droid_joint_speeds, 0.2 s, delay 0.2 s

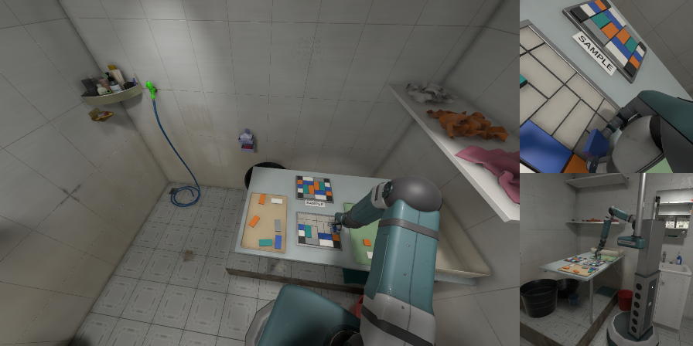R joints -6 59 106 -9 -13, 557 59 904, -19 -16 -97, 93 28 -23, 16, tips 15 25 124, 15 69 125, 7 44 66. Torso joints 840. Base. Camera 8 213 1790, 58 34 -74, 50 -86 0

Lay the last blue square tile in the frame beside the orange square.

[0.00, 0.00, 0.00, 0.00, 0.00, 0.99, 0.000, 0.000, 0.000, 0.000, 0.000, 0.000, 0.000, 0.000, 0.005, 0.000, 0.000, 0.000, 0.00]
